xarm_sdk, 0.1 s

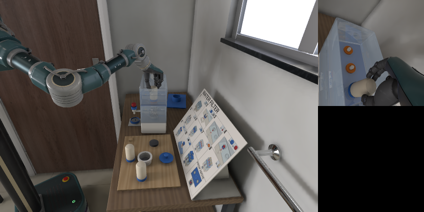R 627 -349 264, 2 -10 -99, 98 21 0, 36, tips 14 21 125, 24 72 125, 6 72 125, -10 40 66, -22 39 60. Base. Camera 138 -1043 628, 53 70 -49, 80 -60 0
arm.set_servo_cartesian([627.4, -348.9, 263.6, -179.8, 6.1, 102.4])
arm.set_gripper_position(316)
arm.move_thumb(14.4, 21.3, 124.9)
arm.move_index(24.1, 71.7, 125.2)
arm.move_middle(6.5, 72.3, 125.1)
arm.move_ring(-10.4, 39.9, 65.7)
arm.move_little(-21.7, 38.7, 59.9)
base.move(0.0, 0.0, 0.0)

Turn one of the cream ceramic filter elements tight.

arm.set_servo_cartesian([627.1, -348.7, 263.4, -179.8, 6.1, 79.7])
arm.set_gripper_position(167)
arm.move_thumb(16.0, 34.6, 121.8)
arm.move_index(23.1, 66.8, 124.6)
arm.move_middle(6.5, 67.1, 123.5)
arm.move_ring(-10.4, 39.9, 62.7)
arm.move_little(-20.7, 39.6, 57.7)
